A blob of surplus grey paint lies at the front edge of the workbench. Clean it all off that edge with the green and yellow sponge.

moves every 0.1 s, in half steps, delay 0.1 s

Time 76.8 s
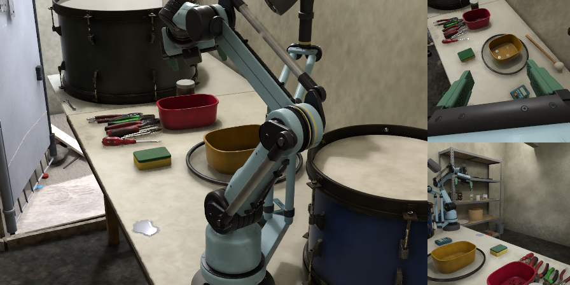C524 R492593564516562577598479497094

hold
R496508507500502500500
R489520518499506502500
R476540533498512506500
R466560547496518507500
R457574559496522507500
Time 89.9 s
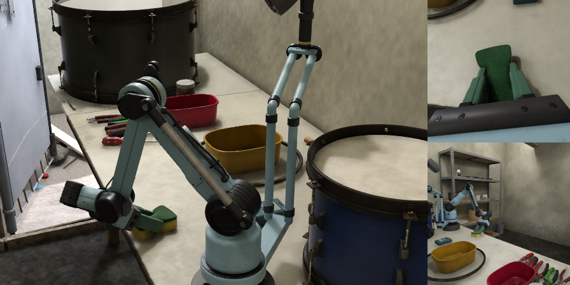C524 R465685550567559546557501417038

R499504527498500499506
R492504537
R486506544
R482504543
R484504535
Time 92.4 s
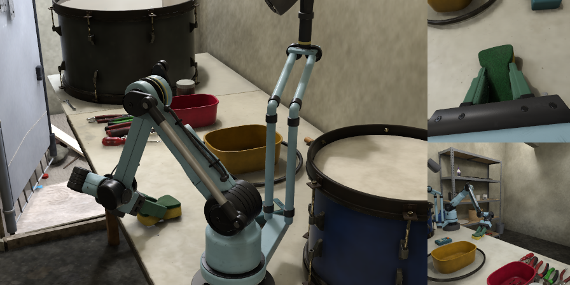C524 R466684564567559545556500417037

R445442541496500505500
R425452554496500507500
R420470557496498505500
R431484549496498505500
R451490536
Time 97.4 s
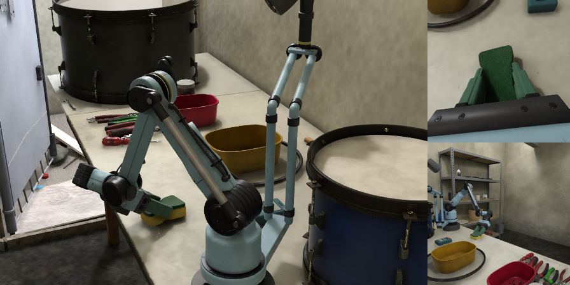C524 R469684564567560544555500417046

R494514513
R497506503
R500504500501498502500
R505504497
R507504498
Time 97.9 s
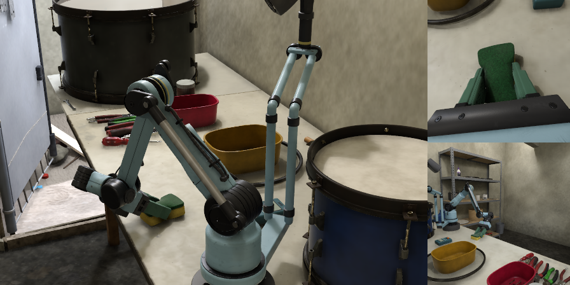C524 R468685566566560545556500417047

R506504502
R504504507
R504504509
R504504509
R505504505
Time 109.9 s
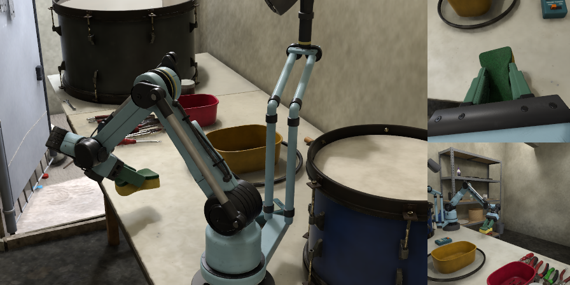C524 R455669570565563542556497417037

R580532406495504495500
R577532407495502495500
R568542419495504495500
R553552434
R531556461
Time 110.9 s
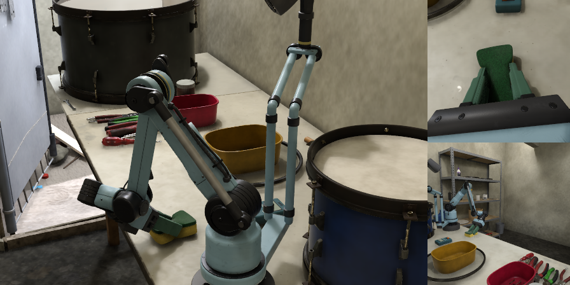C524 R476685545570561538553493416038

R500510500496500501500
R502510501
hold
R504508501
R504508501
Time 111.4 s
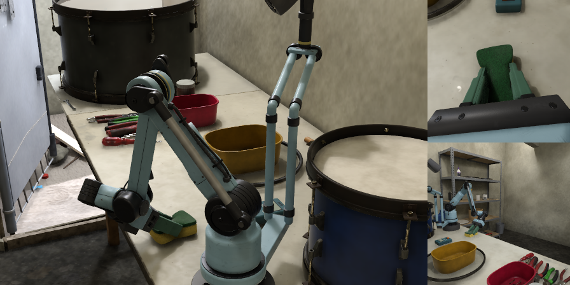C524 R476685545569561538553493416038

R505508504495500503500
hold
R505508504
R506508502
R506508502
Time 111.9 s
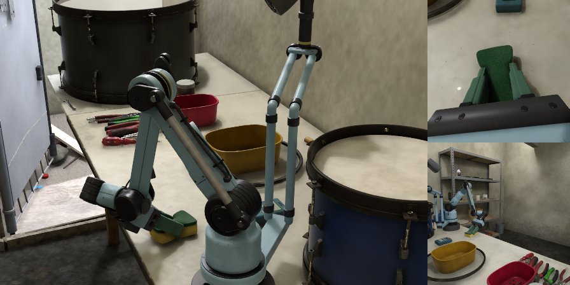C524 R477685546569562538553492416038

hold
hold
hold
R503508503
R502508507498500499500
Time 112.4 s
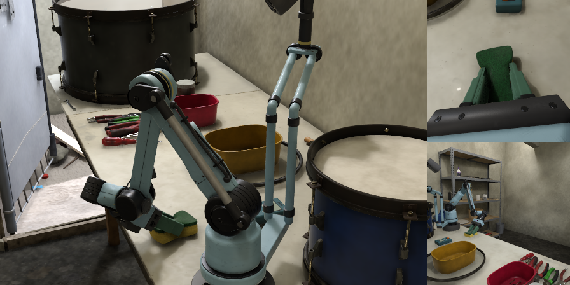C524 R477685546569562538553492416038

R499508510499500496500
R499508512500500494500
R499508512502500494500
R499508510
hold
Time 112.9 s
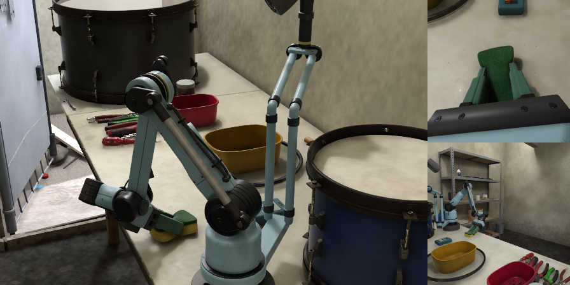C524 R477685547571559539553492416038

R502506507
R505506505498500501500
R507506506
R506506508
R506506508499500502500
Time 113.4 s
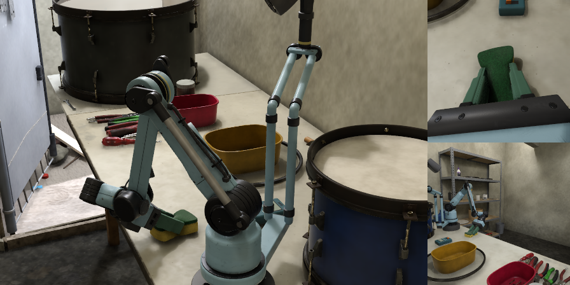C524 R477685548571559538553491416038

R506506508
R507506506498500501500
R507506506498500501500
R507506506
hold
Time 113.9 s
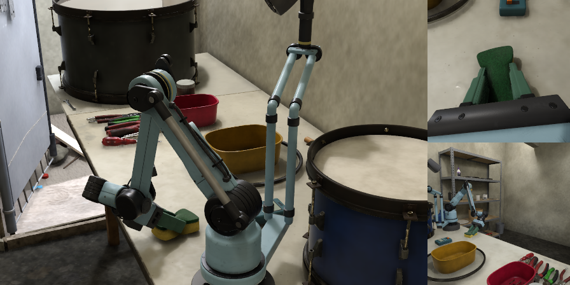C524 R478685549570561538553492416038

hold
R501504504
R495494509
R489480516500502500500
R473462530501504502500
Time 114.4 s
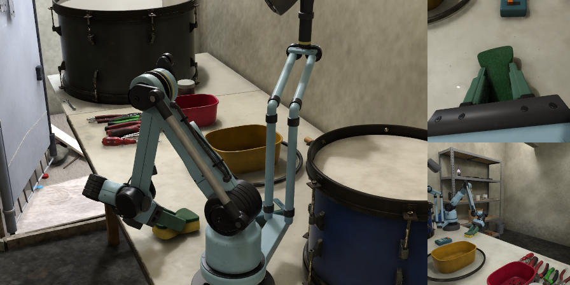C524 R478684550570561538553491416037

R455450544503506505500
R437454557503508505500
R428470567503508505500
R420484572505508505500
R422488572505508505500
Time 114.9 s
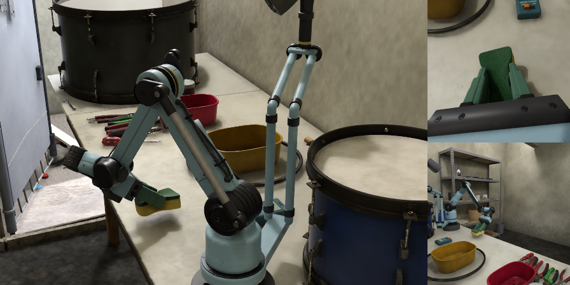C524 R466675560570562535549494413037

R423490570505508505500
R428490565505508505500
R442494553
R458496538503504503500
R478498519
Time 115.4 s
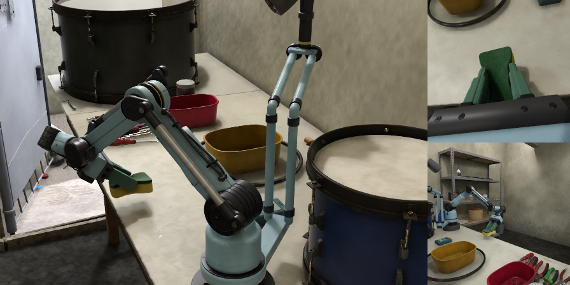C524 R448672577570564532542499409037

hold
hold
hold
R513502489500498500500
R528504474499496498500
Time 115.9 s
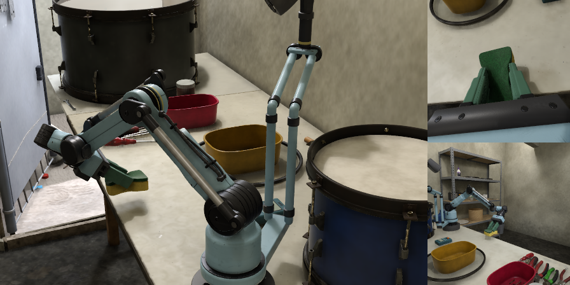C524 R446672579570564532542500409037

R549508455497494495500
R566510441498492493500
R579512430498490493500
R580512428496490493500
R580512427496490493500
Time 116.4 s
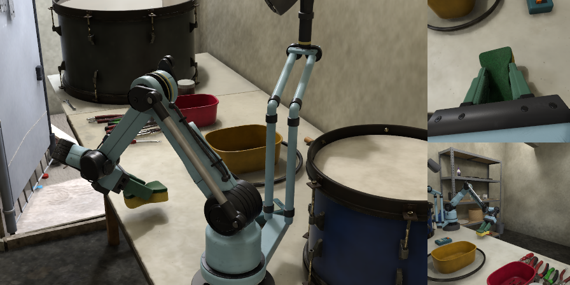C524 R461674566570562536548497412037

R580516428496492493500
R568528440496494493500
R549542455497496495500
R526548474
R511544489499500498500
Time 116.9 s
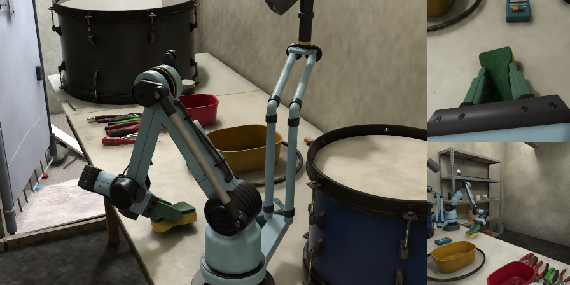C524 R476681552570559539553492416037

R503528497498500499500
R500516500
hold
hold
hold
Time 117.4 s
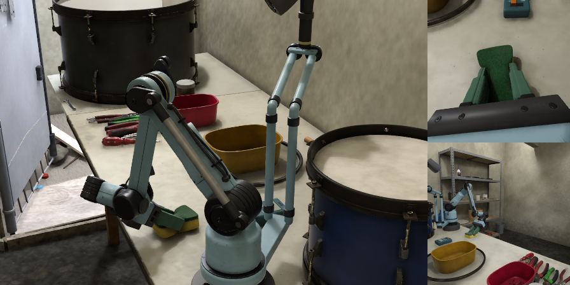C524 R477685551571558539553493416038

hold
hold
hold
hold
R502510501
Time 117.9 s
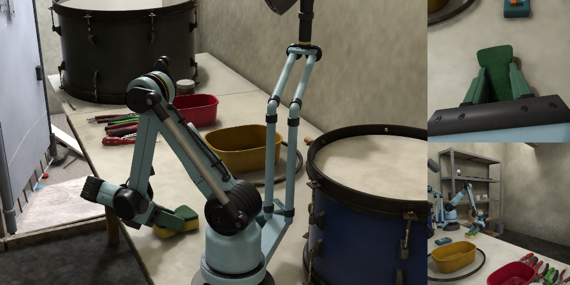C524 R477685551571558540553493416038

hold
hold
hold
hold
hold
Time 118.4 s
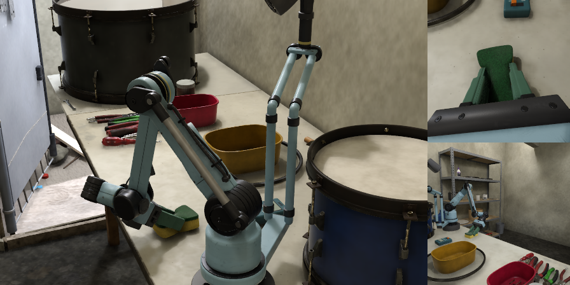C524 R477685551571558540553493416038

hold
hold
R500506500
R494492507
R483474516497502503500
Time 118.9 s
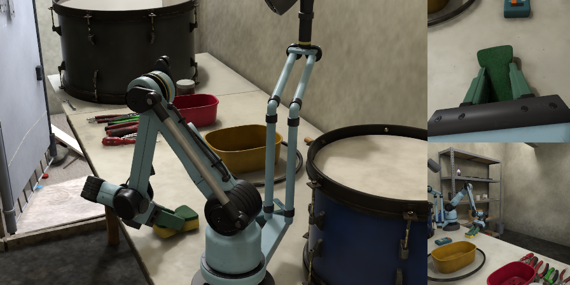C524 R477684551571559539553493416038

R459456536499506504500
R437448555500508506500
R420456572502510507500
R412474578504510507500
R407484582506510508500
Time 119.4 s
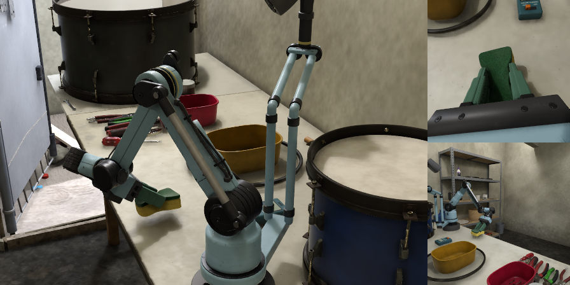C524 R464675563570562535548495413037

R410486579504510507500
R429488563504508507500
R450492546503506505500
R472496526
hold
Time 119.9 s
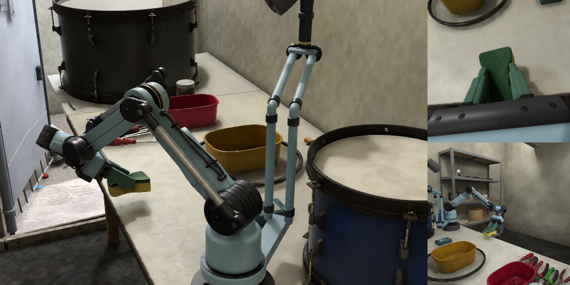C524 R447672578570564532542499409037

hold
hold
R504502518500498500500
R510502538500496500500
R520502570500492500500
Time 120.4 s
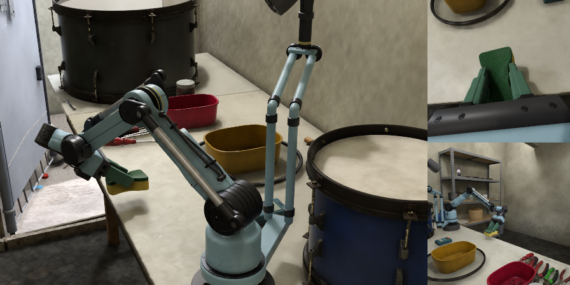C524 R447672581569564532542500409037

R527504590499488502500
R529504605499486502500
R530504610502486501500
R532504612502486501500
R532504612500486500500
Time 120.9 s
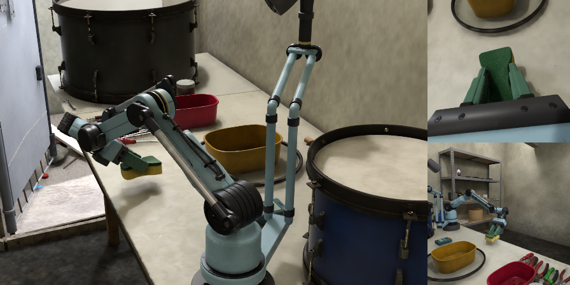C524 R453673604566565539551500414037

R530504610500486500500
R529510605502488499500
R526528588502490499500
R519546567502492501500
R510552538502494501500
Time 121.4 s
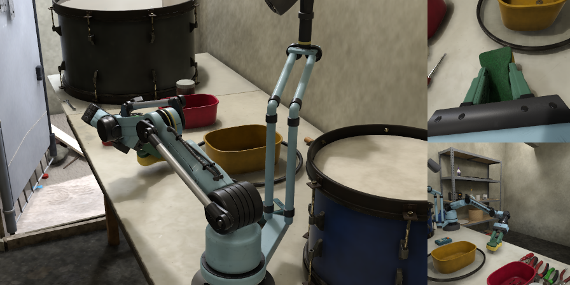C524 R461677628562564545559500419037

R504546518
R501528504500498500500
hold
hold
hold
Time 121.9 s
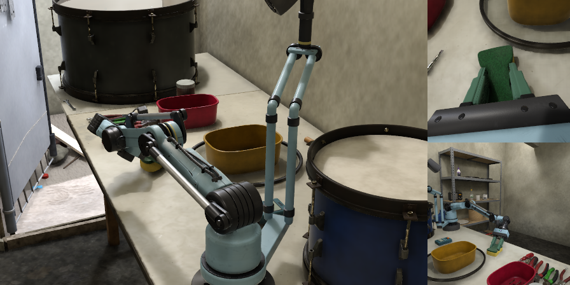C524 R462684632561564546560500420037

R500506500500500500540
R500506500500500500540
R498506499499500502540
R498506499499500502540
R500504500498500501533
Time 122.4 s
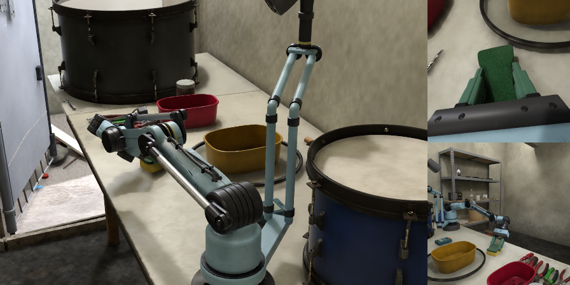C524 R461684632561564547560500420055

hold
R500500500500500500500
hold
R499492498500500500514
R499478498
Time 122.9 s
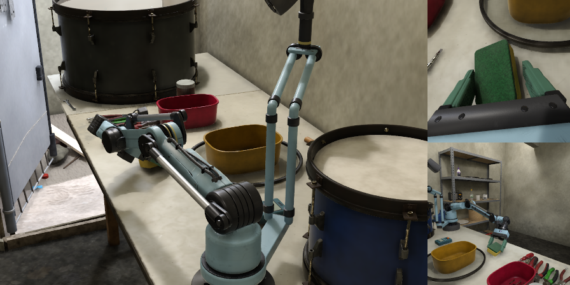C524 R461685632561564546560500420080

R494456492
R490434485
R483422472
R479420461
R478434461
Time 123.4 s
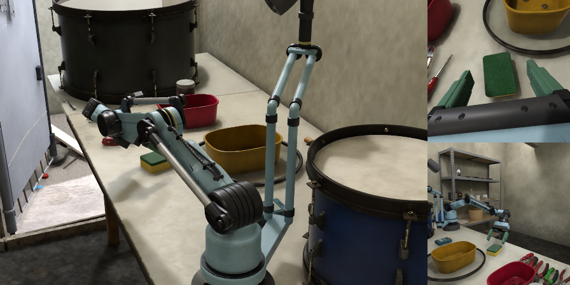C524 R459671628561565546560500420094

R484450469
R489470480
R496486491
hold
hold
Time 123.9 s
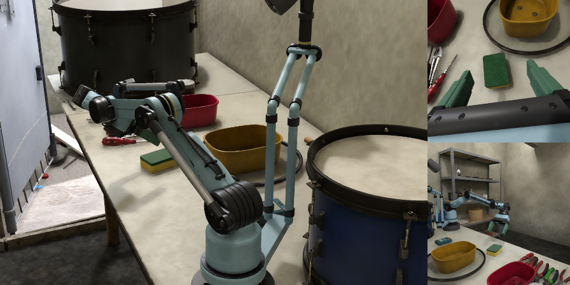C524 R456662622561565546560500420094

hold
hold
hold
hold
hold
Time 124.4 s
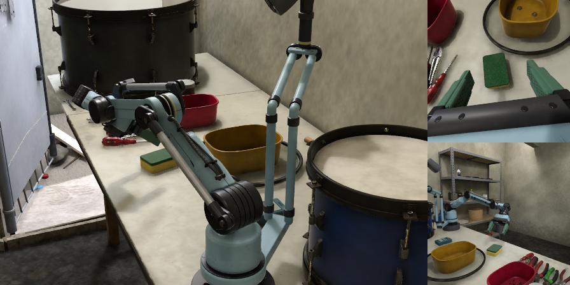C524 R456662622561565546560500420094

hold
hold
hold
hold
hold
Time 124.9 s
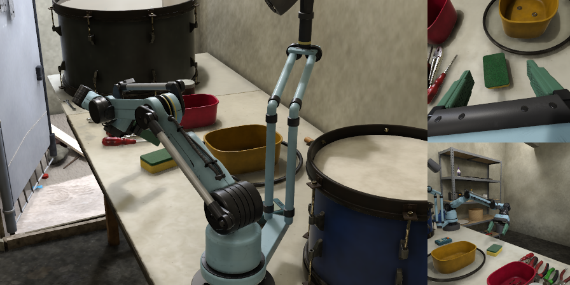C524 R456662622561565546560500420094

hold
hold
hold
hold
hold
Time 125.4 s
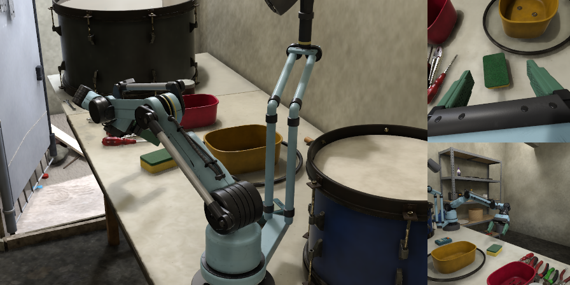C524 R456662622561565546560500420094

done
